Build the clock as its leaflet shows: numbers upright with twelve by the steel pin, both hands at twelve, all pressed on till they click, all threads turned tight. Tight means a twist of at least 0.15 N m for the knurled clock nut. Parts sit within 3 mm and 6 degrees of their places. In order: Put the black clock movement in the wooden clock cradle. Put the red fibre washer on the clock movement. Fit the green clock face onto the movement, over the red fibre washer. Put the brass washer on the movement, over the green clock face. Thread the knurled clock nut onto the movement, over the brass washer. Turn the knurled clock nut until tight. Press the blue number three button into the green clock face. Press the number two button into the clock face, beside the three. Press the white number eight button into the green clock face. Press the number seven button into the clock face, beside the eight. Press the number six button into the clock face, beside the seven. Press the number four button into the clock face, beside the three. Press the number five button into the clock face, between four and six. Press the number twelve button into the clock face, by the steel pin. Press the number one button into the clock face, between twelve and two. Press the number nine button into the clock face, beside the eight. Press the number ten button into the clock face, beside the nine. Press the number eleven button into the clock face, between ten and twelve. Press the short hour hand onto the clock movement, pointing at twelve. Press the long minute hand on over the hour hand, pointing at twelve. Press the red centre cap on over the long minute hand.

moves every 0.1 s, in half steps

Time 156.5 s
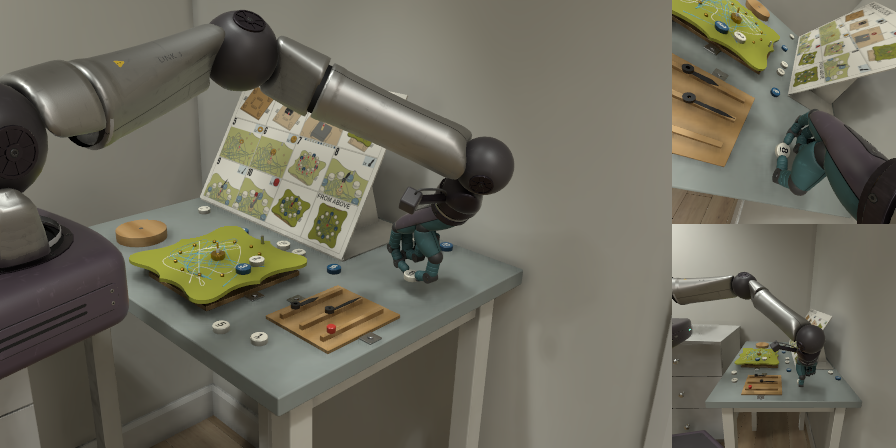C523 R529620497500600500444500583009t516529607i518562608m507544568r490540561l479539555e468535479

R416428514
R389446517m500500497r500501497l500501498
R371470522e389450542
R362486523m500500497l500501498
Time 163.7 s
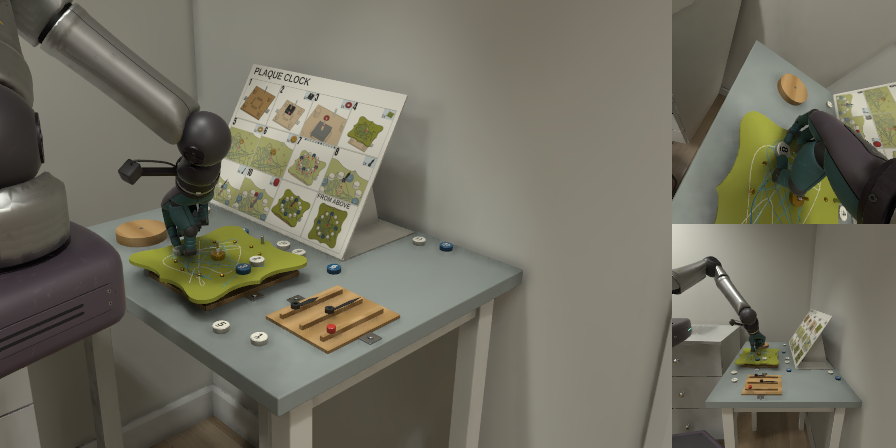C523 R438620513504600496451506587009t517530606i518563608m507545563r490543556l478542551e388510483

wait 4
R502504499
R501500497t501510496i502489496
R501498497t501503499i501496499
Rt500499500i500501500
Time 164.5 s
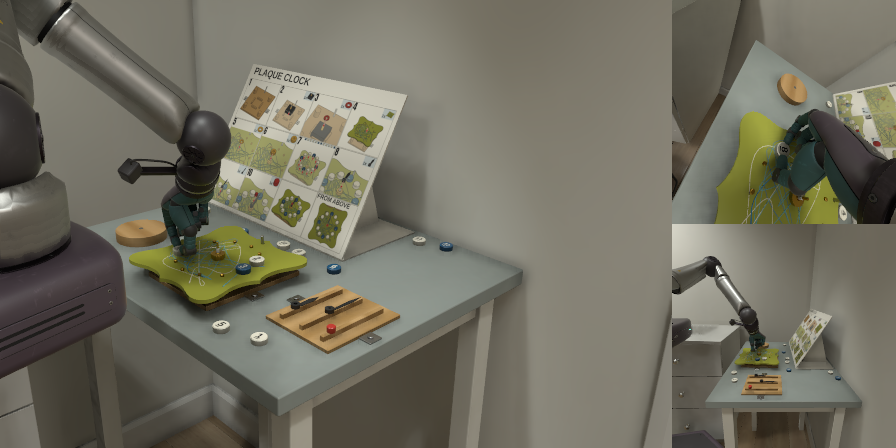C523 R438620513504600496451506587009t517530606i518563608m507545563r490543556l478542551e388509483

Rt500496500i500503500
Rt499494500i499505500
Rt500493501i499507499m500499505r500500503l500499503
Rt500497500m500498507r500499504
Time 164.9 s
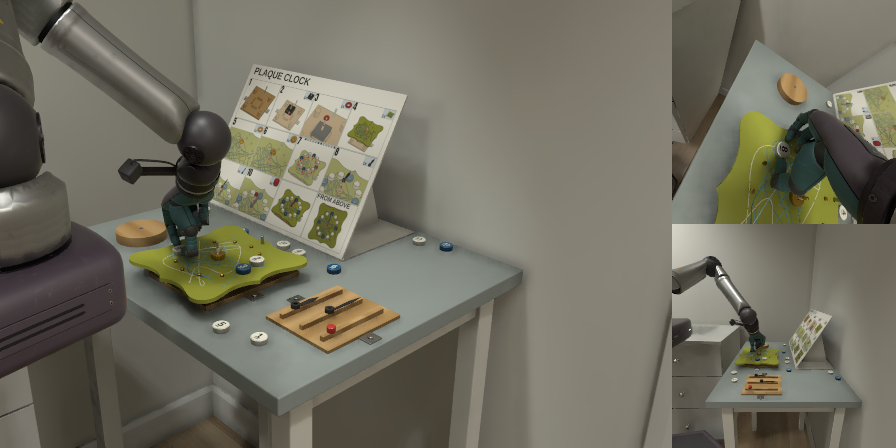C523 R438620513504600496451506587019t517523607i517570608m507544566r490542558l478541552e388509483

Ri499502500m500499507r500498507l501498506
Rm500500506r500499504l501499503
R500490500r500500503
R499480503t500499500i500501500r500500502l500500502
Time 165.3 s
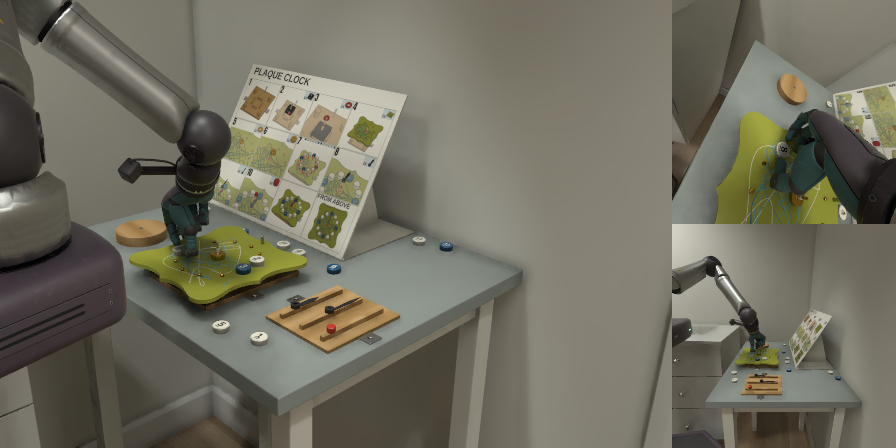C523 R438620513504600496451506587019t517523606i517571608m507543573r490541563l479540556e388509483

R499474523502498499500m500500501r500499503
R497476549504496498500r500500502
R496484580506494494500r500500502l500500502
R495490603508492493500r500500501e492518507
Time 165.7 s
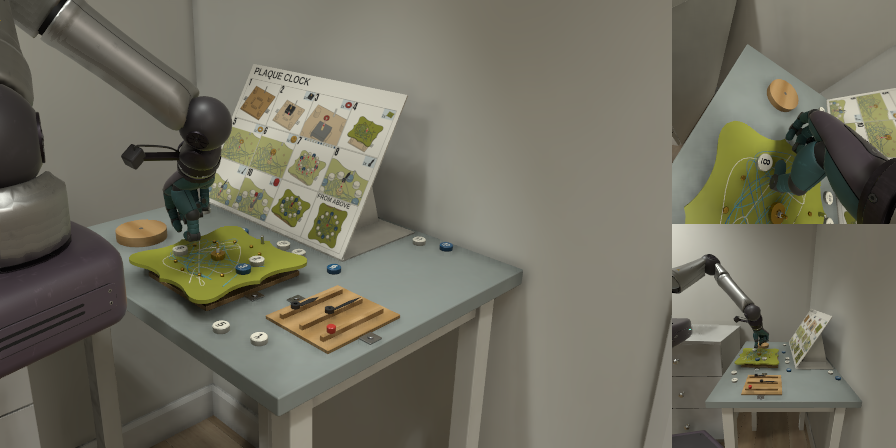C523 R438616522506600498449505586021t517522606i517572608m507543574r490541566l478539559e387507482

R493494617508492493500e496530514
R493496625508492493500e501536518
R494498626508492493500e509536520
R493498625509490495500e512542523
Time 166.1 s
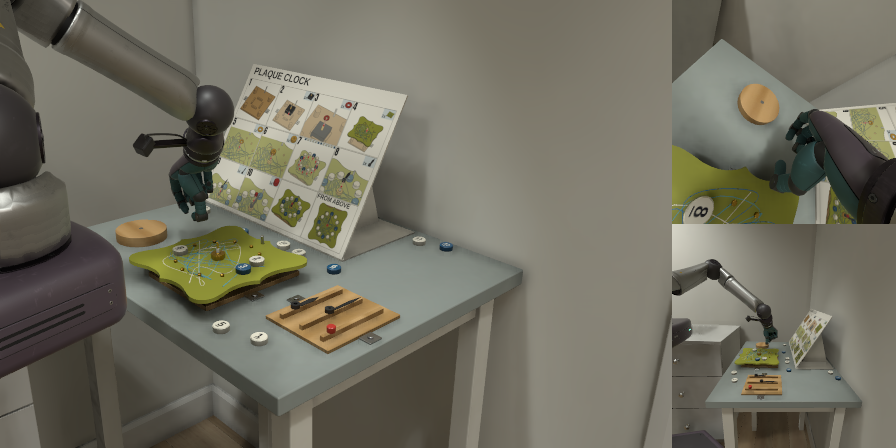C523 R437616544510599502445504583021t517522606i517572608m507543574r490540566l478539560e387513484

R494498626511490494500
R491498626511490494500
R492500623510492493500
R492502616508492493500
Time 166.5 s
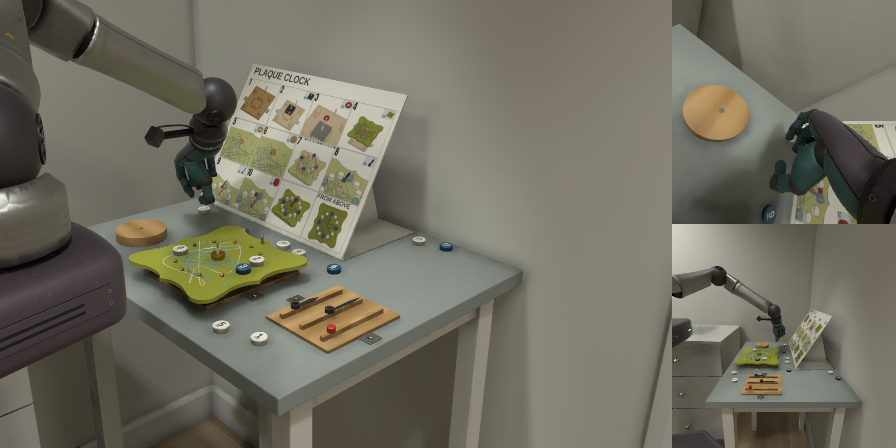C523 R435616565513599507440502580021t517522606i517572608m507543574r490540566l478539560e391520489

R495508603509492495500
R496516589509492495500
R496524568509494495500
R499528548507496496500
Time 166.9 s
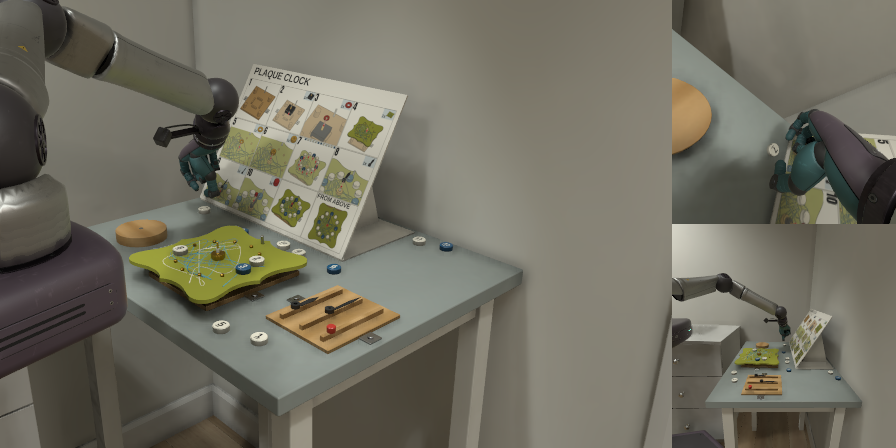C523 R435619580516598511437501578021t517522606i517572608m507543574r490540566l478539560e396529492

R499528528
R500522513504498498500
R500514504
hold
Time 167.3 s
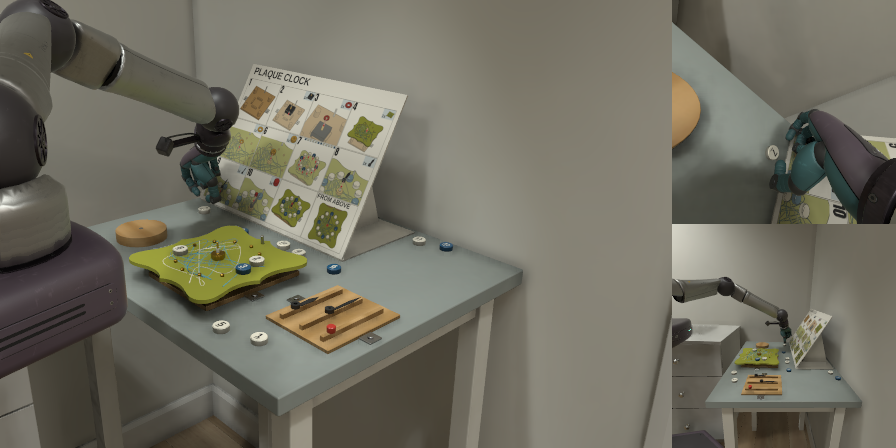C523 R435623583516598513436501577021t517522606i517572608m507543574r490540566l478539560e398533494

R501500497
hold
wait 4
R500506496
R500514496
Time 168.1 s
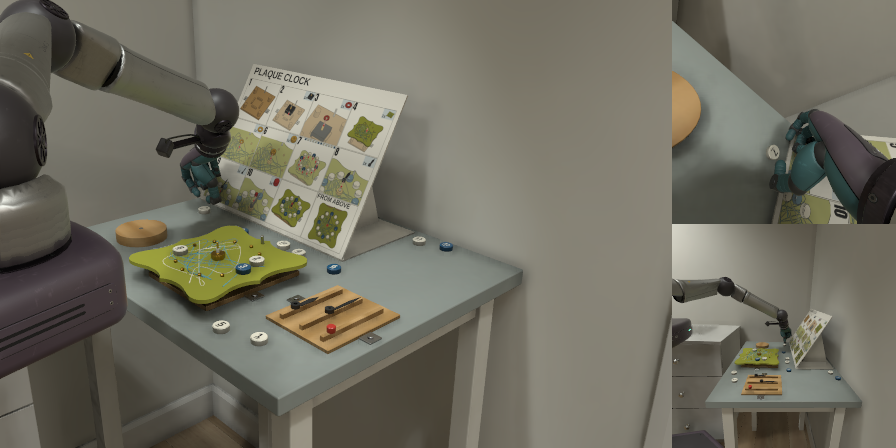C523 R435623583516598513436500577021t517522606i517572608m507543574r490540566l478539560e398533494

R500522496
R501526497
R503524496501500502500
R503520496t501505500i501495500
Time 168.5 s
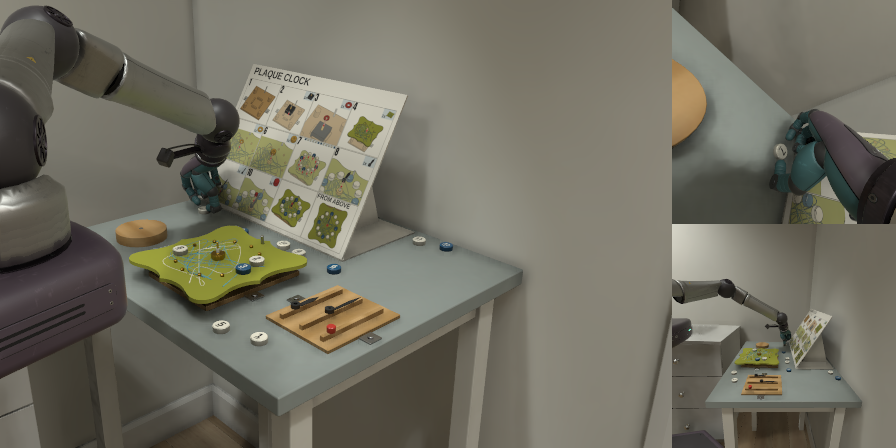C523 R435628583516598513436500577021t517522606i517572608m507543574r490540566l478539560e399536494

hold
Rt500504500i500495500
Rt500502500i500495500
Ri501495500
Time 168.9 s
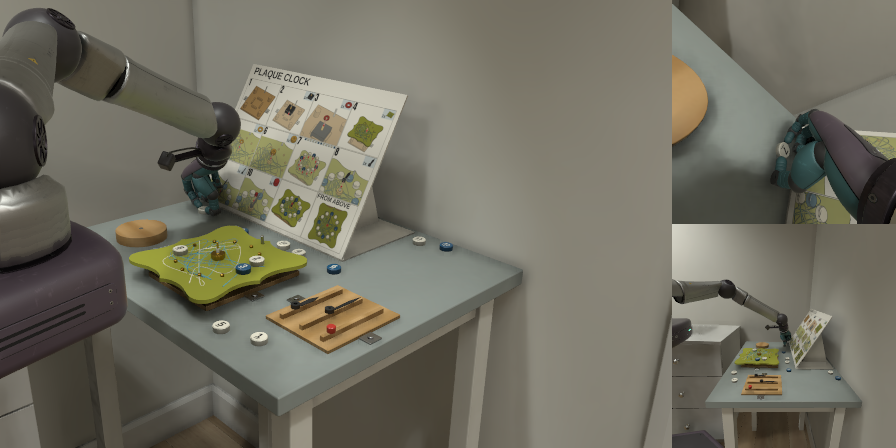C523 R435629583516598513436500577013t517527606i517566608m507543574r490540566l478539560e400536495

Rt500502500i501495500
Rt500499500i500499500
Rt500503499i500497498m500500499r500500499l501500499
Rt501507497i501494496m500500497r500500497l501500497
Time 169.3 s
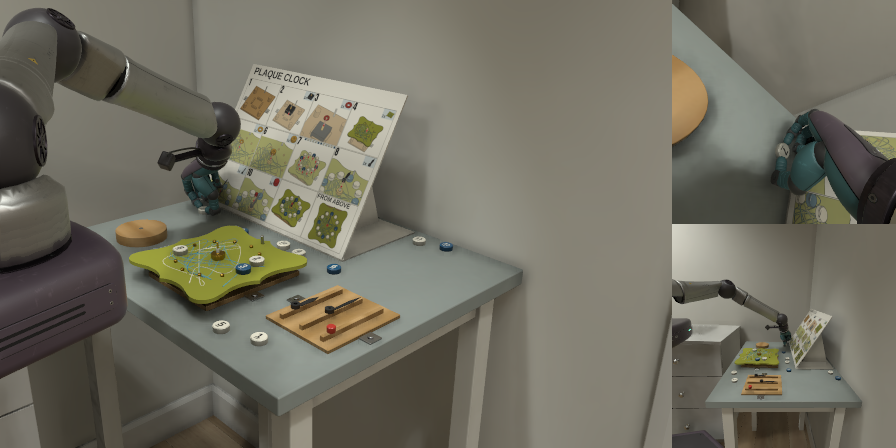C523 R435629583516598513436500577010t517528606i518563608m507543573r490540566l479539559e400536495

R499494498t501511495i502490494
R499484498t501512495i502488494m500500497r500500497l501500497
R500470496t501513495i503486493m500500497r500500497
R501452490500498500500m500500497r500500497l500500498e488478495
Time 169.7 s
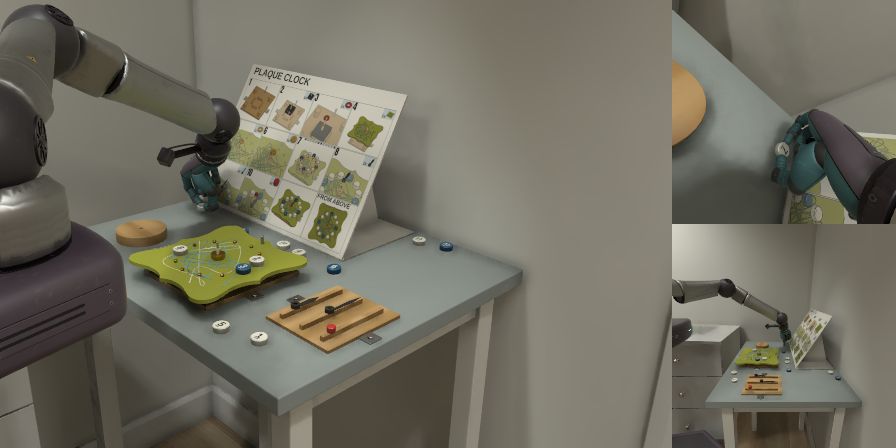C523 R435626582516598513436500577009t518529606i519563608m507543569r490540562l479539555e399535494

R502440474500494500500m500500497r500500497l500500498
R504432448500490500500t500513494i501485492m500500497r500500497l500500498
R502438417500486500500
R504454391500486500500m500500497r500501498l500501498
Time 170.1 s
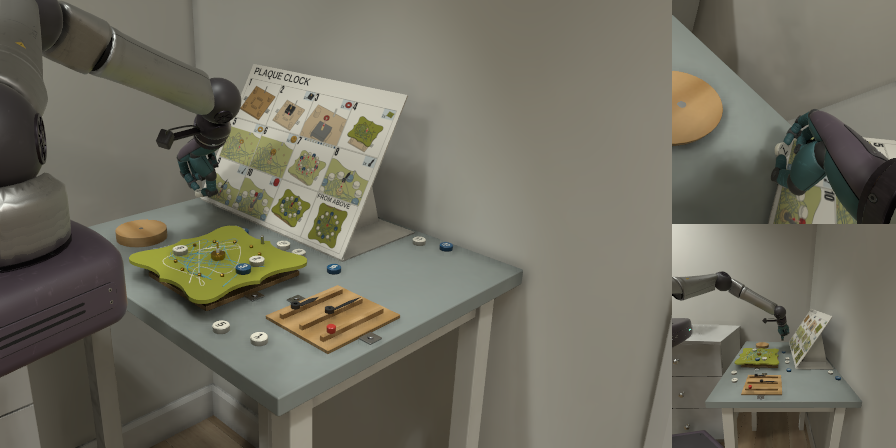C523 R435616574515598515432500573009t518530607i518562608m507543566r490540559l479540553e396527492

R504474373500486500500
R506488365498486501500
R505496363498486501500m500501499r499501499l500501499e478454476
R507498362498486501500e481462478
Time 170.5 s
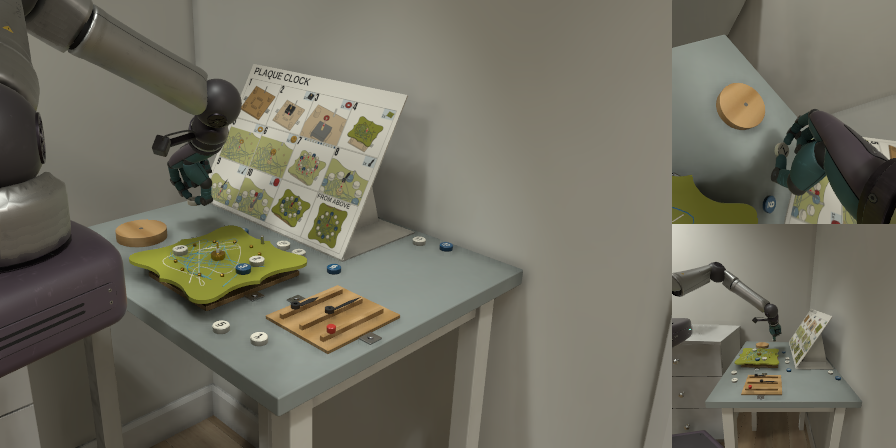C523 R436614552514598516426499568009t518530607i518562608m507544563r490541557l478541551e391516487

R504500361498486501500
R506500360498488501500m500501499r500501499
R505500363498488501500
R505500367498488501500e498476488
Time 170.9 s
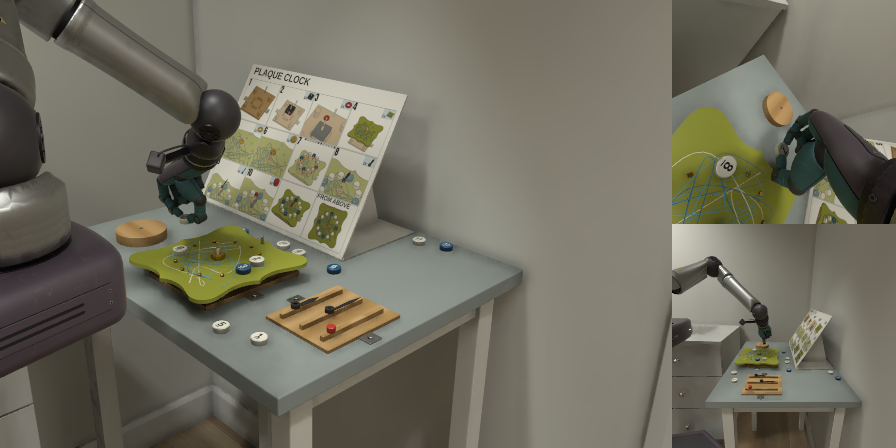C523 R437614530512598517422499562009t518530607i518562608m507545562r490542556l478541551e389510484

R504500377498488501500
R503500389500488500500
R506500406500490500500
R505498422
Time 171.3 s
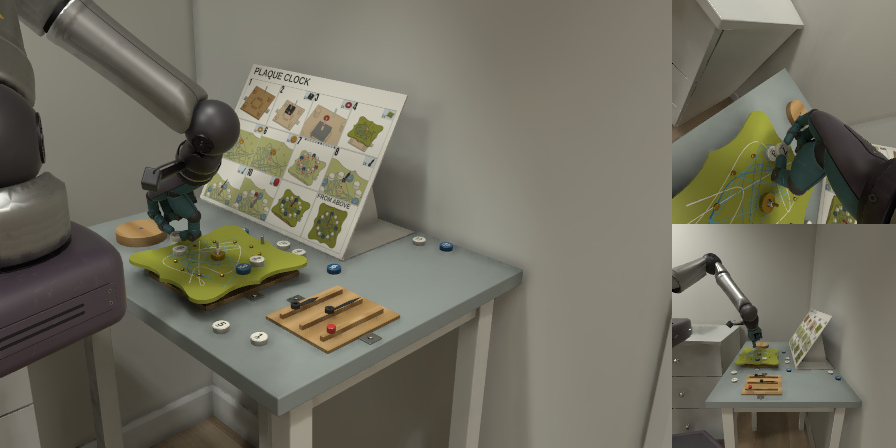C523 R437614512512598518418499557009t518530607i518562608m507545562r490542556l478541551e390507482

R503498439498494501500
R501498456
R501500472
R500500484
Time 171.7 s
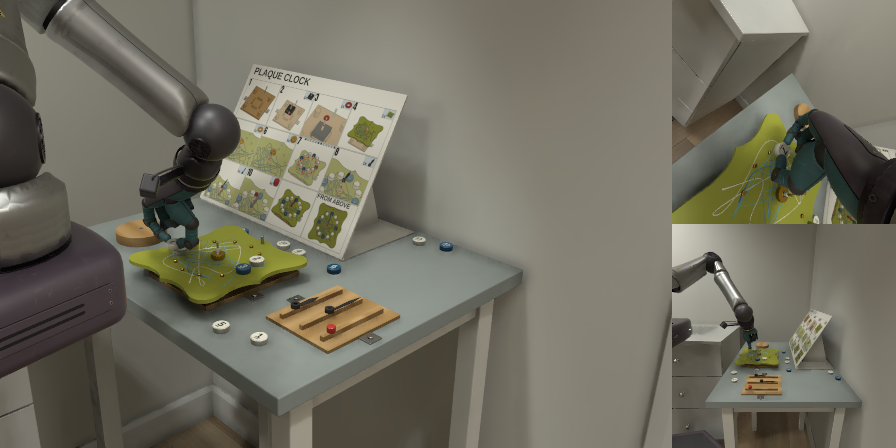C523 R438614506511598518417499555009t518530607i518562608m507545562r490542556l478541551e391505482

hold
hold
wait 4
R502504499497498499500
R502510499496496497500e491516505
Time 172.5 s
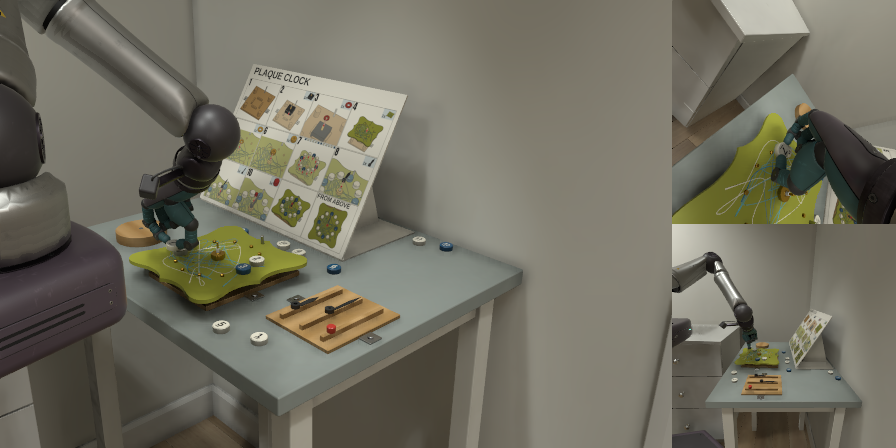C523 R438614505511598517417499555009t518530607i518562608m507545562r490542556l478541551e391506482

R502518499494494497500
R500522500493494495500
R500520500494494497500
R500518500
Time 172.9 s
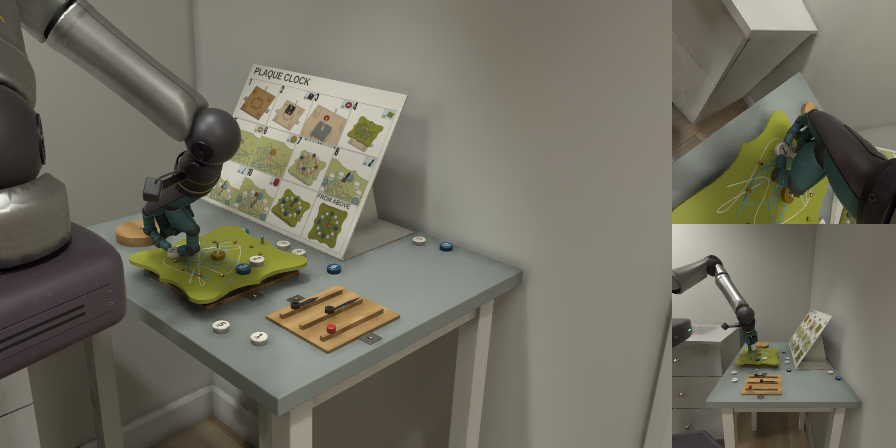C523 R438617505512598514415504552009t518530607i518562608m507545562r490542556l478541551e390509483

R501518497
R501516497
R501516497
R501514497
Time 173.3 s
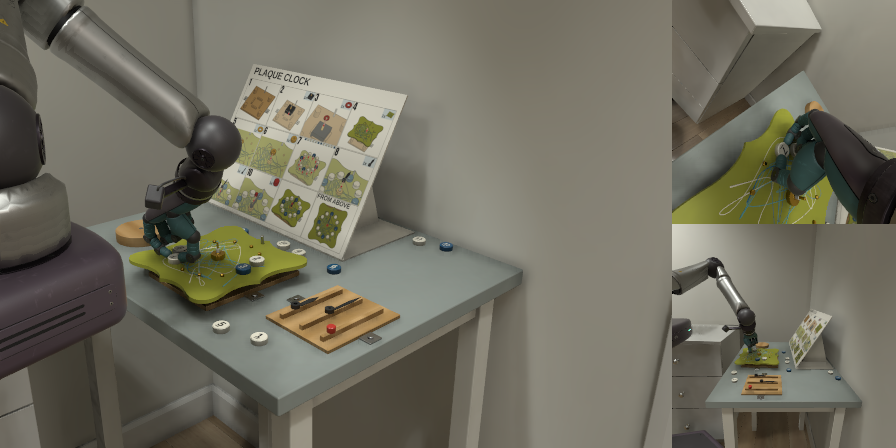C523 R438620505512598513414504552009t518530607i518563608m507545562r490542556l478541551e391511485

hold
hold
R501510497
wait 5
R501504497
R502500499t499510496i502488495
R502498499t500503499i501496499
Rt500499500i500501500
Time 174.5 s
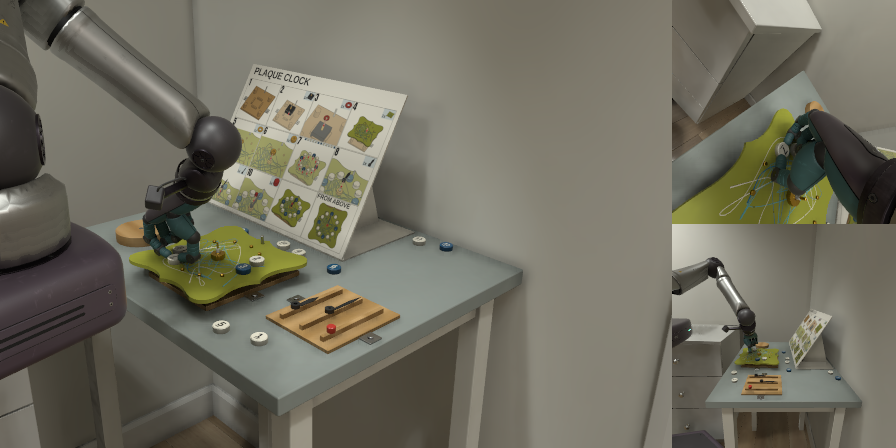C523 R438620505512598513414504552010t519530607i518563608m507545562r490542556l478541551e391511485

Rt500496500i500503500
R501500497t499494500i499505500
Rt498493501i499508499m500499505r500500503l500500503
Rt498497500i499505500m500498507r500499504l500499503
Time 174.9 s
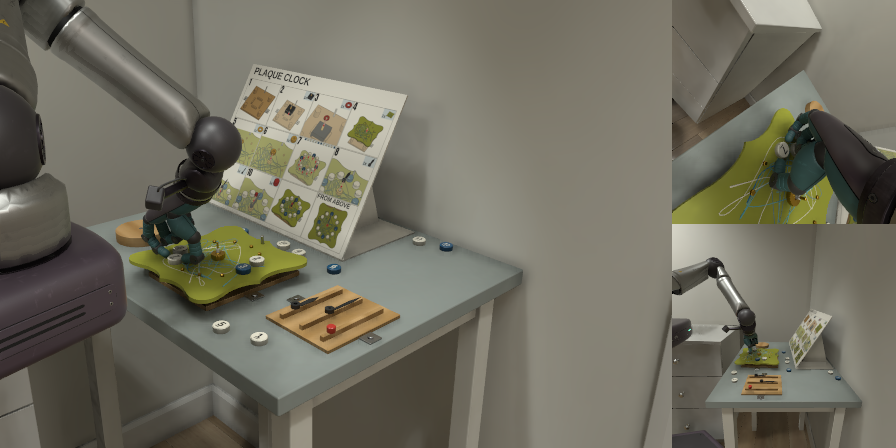C523 R438620505513598513414504552020t517522607i517570608m507544565r490542558l478541553e391511485

Ri500502500m500499508r500498507l501498506
R501496497m500500506
R501486497m500500504r500499505l500500503
R504474500498498501500i500501500m500500503r500500502l500500502
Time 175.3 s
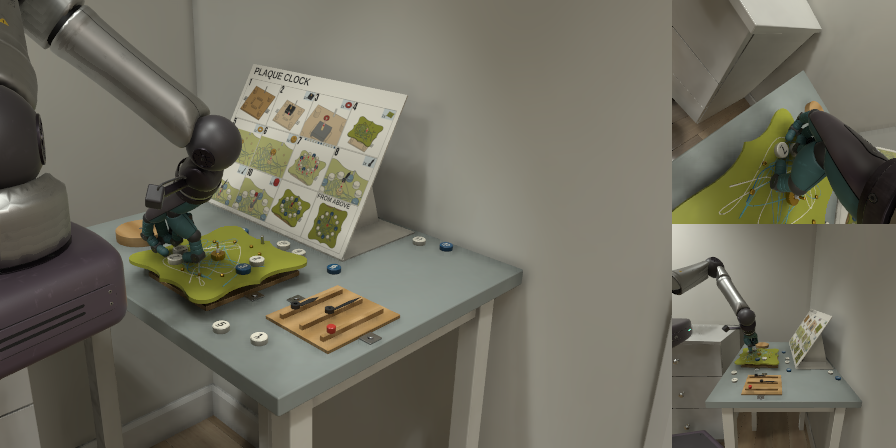C523 R438619505513598513414504552020t516523607i517571608m507543573r490540565l479540558e391511485

R524460503498494501500r500500502
R549452507496490502500e530490504
R585458513493486504500t500499500l500500501e563508523
R613470518491482505500e593528536
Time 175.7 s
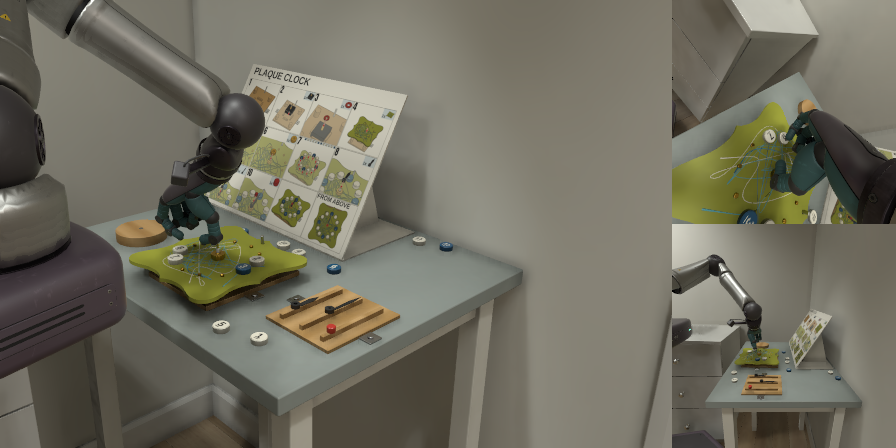C523 R447612507511599511411504546021t516522607i517572608m507544574r490540566l478539559e395508485

R633484523491480505500e616542542
R640494524492480507500e625550537
R642498523492482507500
R642500523492482507500
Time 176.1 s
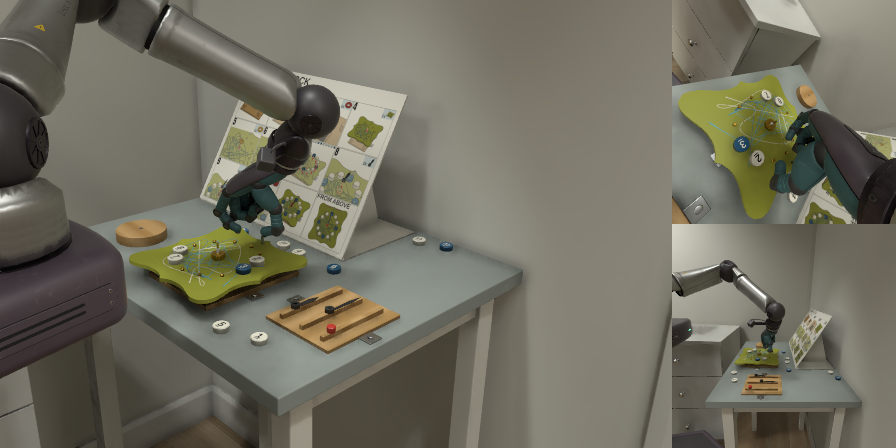C523 R470611511506600507407503536021t516522607i517572608m507544574r490540566l478539560e415516491

R640502524493482504500
R635506522493482504500
R620520519493482504500
R600534516494482506500
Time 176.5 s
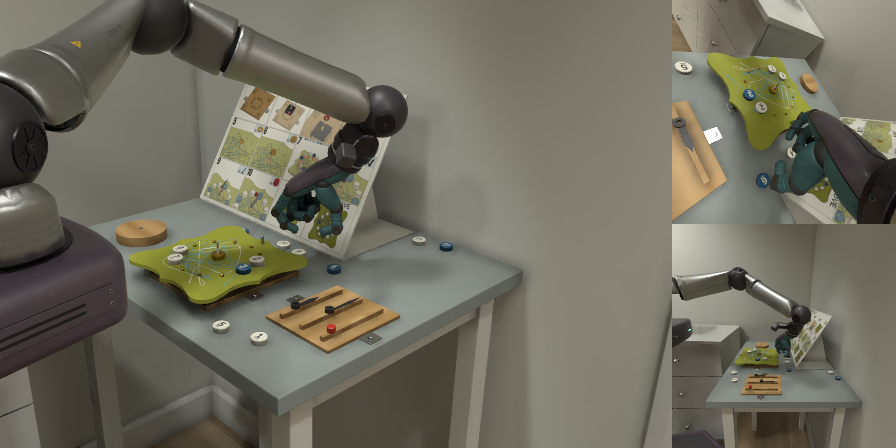C523 R491613515502600503403502525021t516522607i517572608m507544574r490540566l478539560e437526492

R572546511496484505500
R547550506497488504500
R524544503498492501500
R510534501
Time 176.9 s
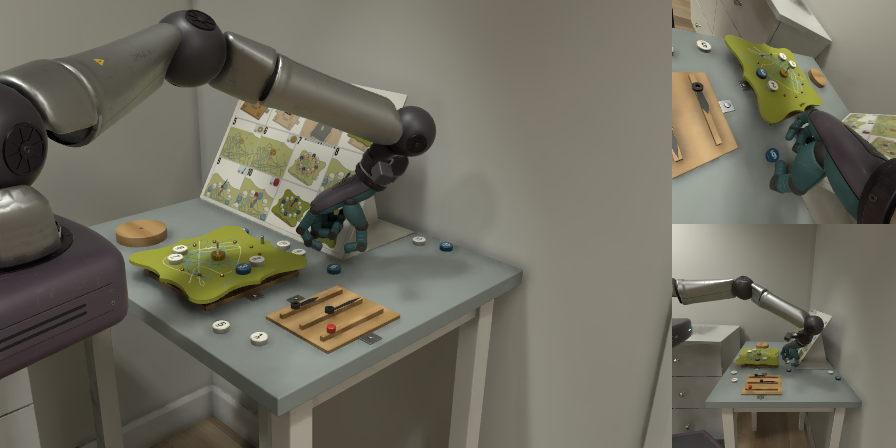C523 R499621517500600500402500519021t516522607i517572608m507544574r490540566l478539560e450536490

R503518501500498500500
hold
R501502497
hold
hold
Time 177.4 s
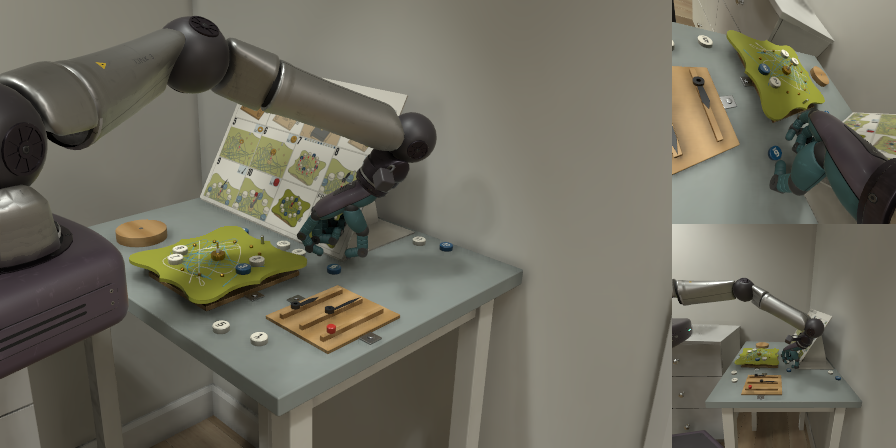C523 R499623517500600500402500518021t516522607i517572608m507544574r490540566l478539560e451538489

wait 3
R499506498
R499514498
R498522496
R500526496
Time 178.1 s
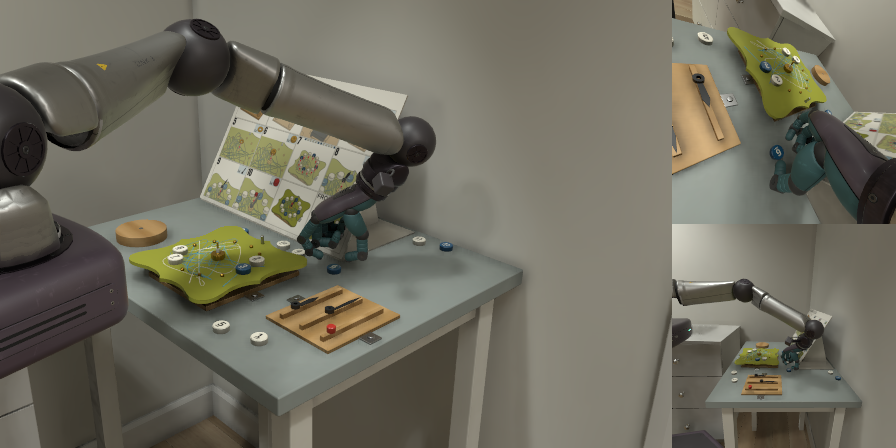C523 R499625517500600500402500518021t516522607i517572608m507544574r490540566l478539560e451539490

R498524496
R499520498t501505500i501495500
hold
Ri500495500
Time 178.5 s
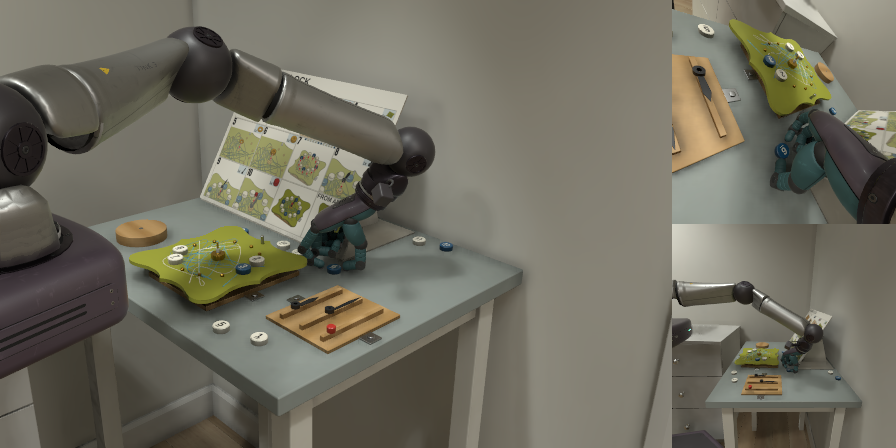C523 R499629517500600500402500518016t517525607i518568608m507544574r490540566l478539560e452541489

R501500497t500502500i500495500
Ri500495500
Rt500502500i501495500
Rt500499499i500499499
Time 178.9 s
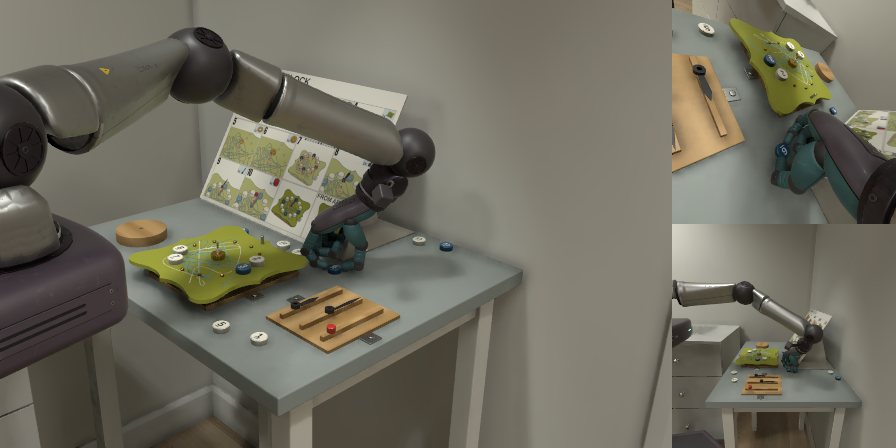C523 R499629517500600500402500518011t517527607i518563608m507544574r490540566l478539560e452541489

Rt500503498i500497498m500500499r500500499l501500499
Rt500507497i501494496m500500497r500500497l501500497
R499494498t501511496i502490495
R499484498t501512495i502488494m500500497r500500497l500500497
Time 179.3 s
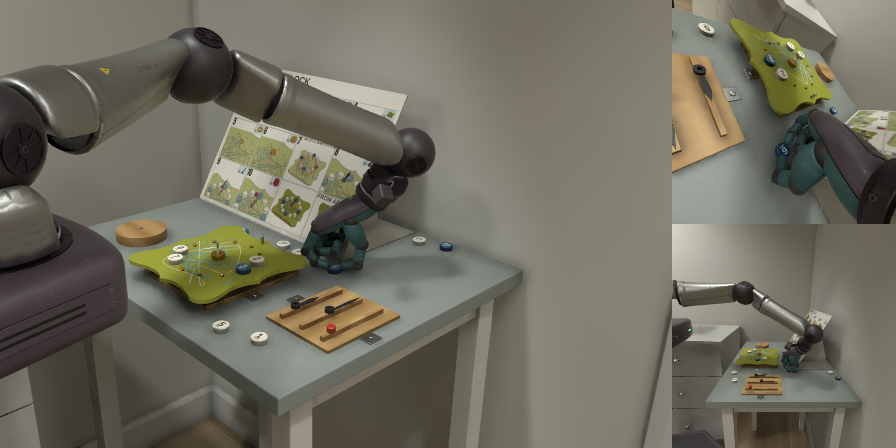C523 R499629517500600500402500518009t517529606i518562607m507544572r490540564l479539557e452541489

R496468497t502513495i503486494m500500497r500500497
R491448496500502500500t502513494m500500497r500500497l501500498
R471436488m500500497r500500497l501501498
R443430479500504500500i501486492m500500497r500500497l500501498
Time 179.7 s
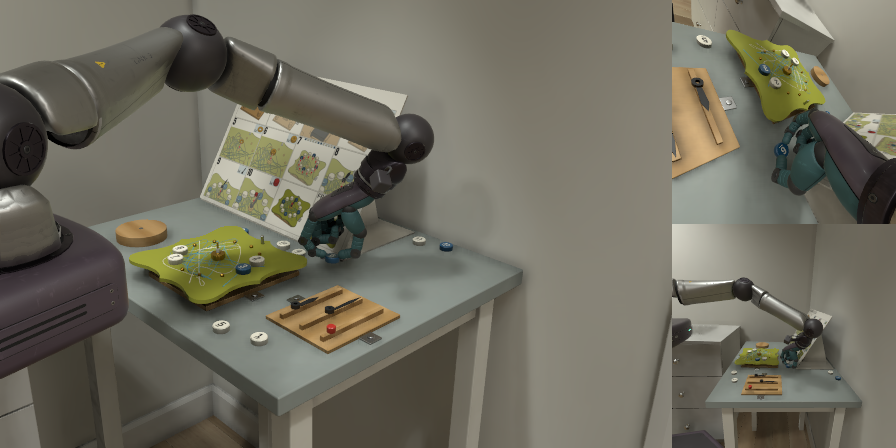C523 R498622516500600500402500519009t518529607i520562608m507544568r490540560l479540554e449536490

R412440468500506500500e401436520
R387460459m500500497r500501498l500500498
R373478455498506501500
R368492454
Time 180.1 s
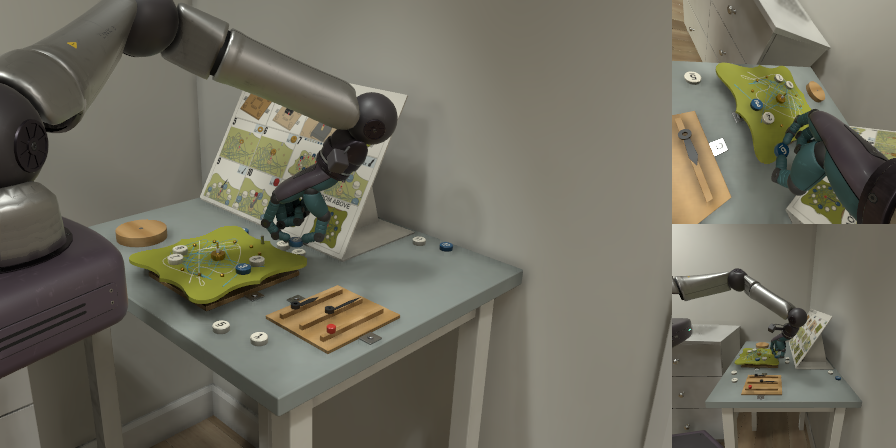C523 R481614511500600501402500522009t518529607i519562608m507544564r490541558l479540552e431525493

R367496452498504501500m500501498r499501499l500501499
R368500454500504500500
R376498456500504500500e394464485
R388500458500504500500t502513493r500501499
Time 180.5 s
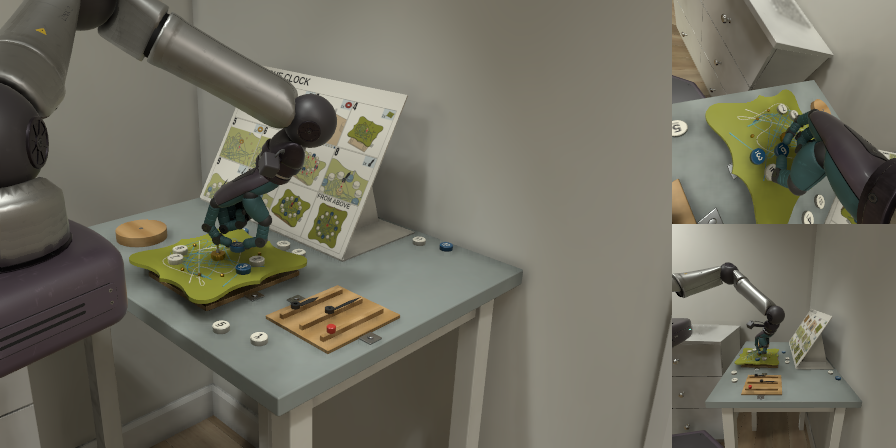C523 R459614504501600501403501524009t518529607i519562608m507545563r490541557l478541551e412518492

R405498463498504501500
R422498470
R440498478
R457500484
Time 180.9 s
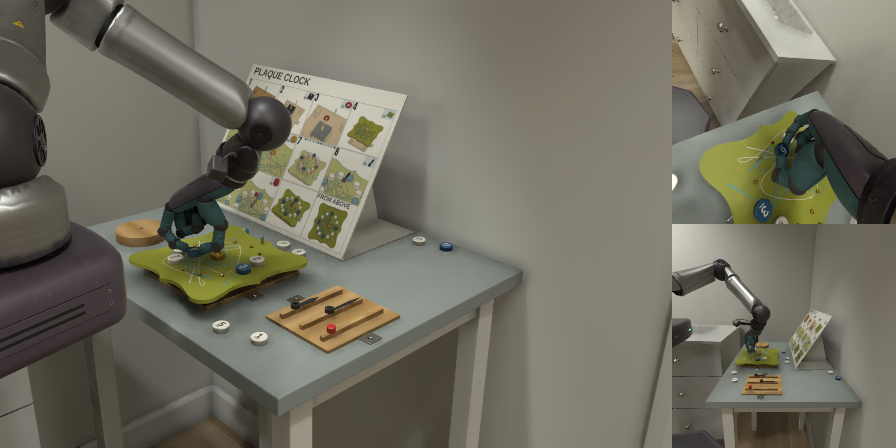C523 R445614498501600500403501526009t518529607i519562608m507545562r490542556l478541551e400513489

R474500489
hold
hold
hold
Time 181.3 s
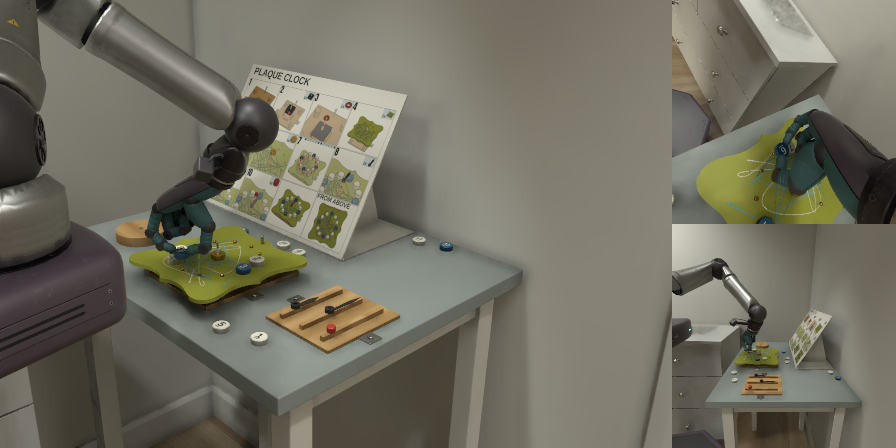C523 R442614497500600500403500526009t518529607i519562608m507545562r490542556l478541551e398512488

hold
R501498497500502500500
hold
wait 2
R499504498501500497500
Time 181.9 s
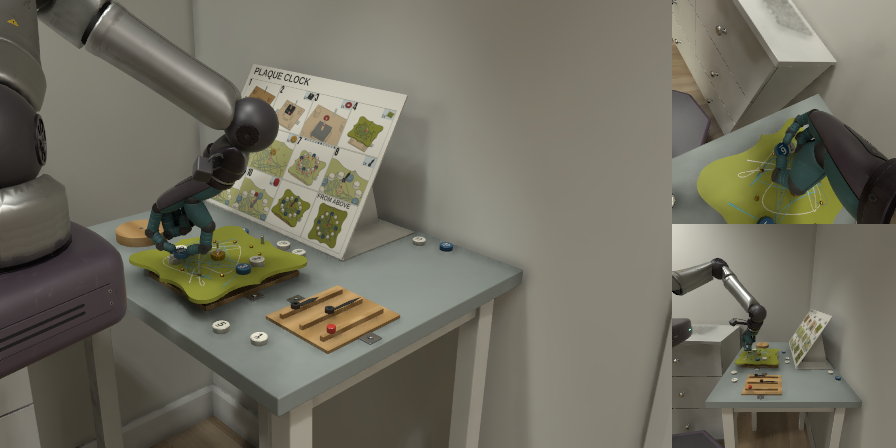C523 R442614497500600500404500527009t518529607i519562608m507545562r490542556l478541551e398512487

R499510498501502493500
R499518498500502491500
R500520500499504489500
R500520500499504489500
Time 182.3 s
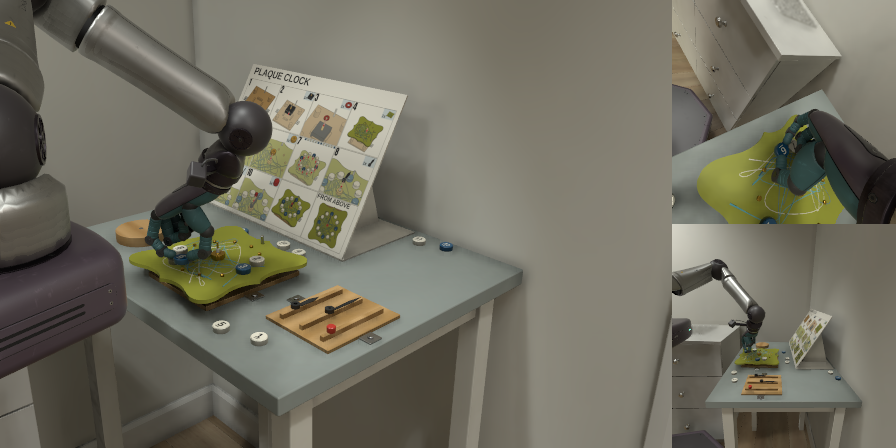C523 R442617498505600499404505528009t518529607i519562608m507545562r490542556l478541551e396513487

R500518500
R499518498
R499516498
R499516498e497518506
